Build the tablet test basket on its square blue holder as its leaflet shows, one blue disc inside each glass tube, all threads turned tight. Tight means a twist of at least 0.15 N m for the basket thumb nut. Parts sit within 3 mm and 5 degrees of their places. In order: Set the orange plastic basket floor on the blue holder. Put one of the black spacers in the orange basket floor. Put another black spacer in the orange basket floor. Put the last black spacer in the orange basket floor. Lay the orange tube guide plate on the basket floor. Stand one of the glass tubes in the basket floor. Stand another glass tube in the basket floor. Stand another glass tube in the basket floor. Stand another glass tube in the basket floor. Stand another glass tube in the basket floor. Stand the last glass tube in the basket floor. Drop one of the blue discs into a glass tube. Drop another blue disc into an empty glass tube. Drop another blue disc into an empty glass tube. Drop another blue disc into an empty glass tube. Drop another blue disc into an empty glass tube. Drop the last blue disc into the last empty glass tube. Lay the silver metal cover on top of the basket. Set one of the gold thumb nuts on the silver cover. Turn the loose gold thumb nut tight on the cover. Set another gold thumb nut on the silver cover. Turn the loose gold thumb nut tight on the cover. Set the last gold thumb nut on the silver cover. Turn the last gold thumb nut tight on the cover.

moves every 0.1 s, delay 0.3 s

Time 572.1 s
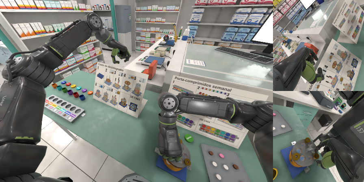C541 R537609279500600501507501400010t502530624i529564625m507545569r490542561l478541556e603561285 L482557378502600500413501452016t517475607i517431608m507456574r490459566l479461560e420537312

Rt509505499i496494498
hold
hold
Ri497494498
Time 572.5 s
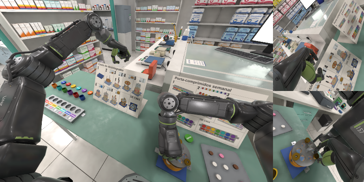C541 R537609279500600501507501400000t502537624i528558625m507545569r490542561l478541556e603561285 L482557378502600500413501452016t517475607i517431608m507456574r490459566l479461560e420537312

hold
hold
Ri497494498
Ri496494498
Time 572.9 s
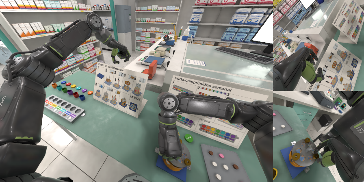C541 R537609279500600501507501400000t503536624i527558625m507545569r490542561l478541556e603561286 L482557378502600500413501452016t517475607i517431608m507456574r490459566l479461560e420537312

hold
Rt500498500i500502500
Rt498496500i503504500
Ri504503500
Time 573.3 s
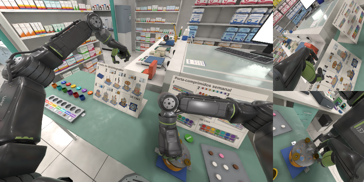C541 R537609279500600501508501400001t503536624i526559625m507545569r490542561l478541556e603561286 L482557378502600500413501452016t517475607i517431608m507456574r490459566l479461560e420537312

Rt498498500
Rt498500500i503499500
Rt497502500
Ri502498500
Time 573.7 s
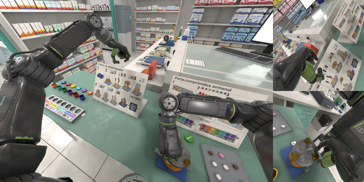C541 R537609279500600501507501400006t502533624i528562626m507545569r490542561l478541556e603561285 L482557378502600500413501452016t517475607i517431608m507456574r490459566l479461560e420537312

Rt501504500i499496499
Rt506507500i496493498
Rt509510499i494490497
Rt509506500i495493499
